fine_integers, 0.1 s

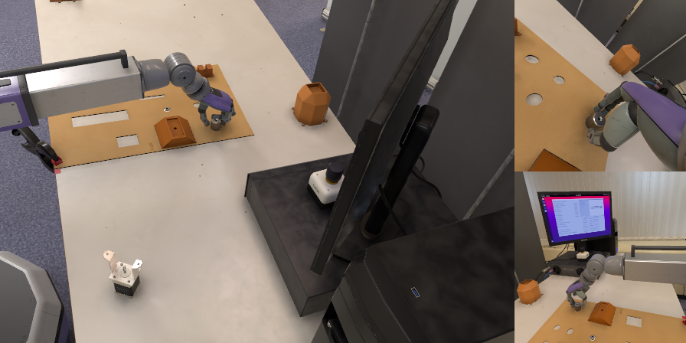R 671 -524 28, 0 0 -100, 71 -70 0, 31, tips 16 22 122, 24 68 123, 6 68 123, -8 31 78, -18 32 70. Camera -255 -962 921, 66 21 -73, 41 -90 11
67077,-52372,2841,-28956,-12082,46,3116,1554,2153,12183,2356,6781,12316,638,6759,12292,-845,3126,7797,-1798,3176,7030

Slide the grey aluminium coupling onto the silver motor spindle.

67094,-52354,2853,-28956,-12081,42,2300,1497,2552,12183,2357,6181,12267,638,6256,12292,-852,3120,7755,-1740,3201,7078
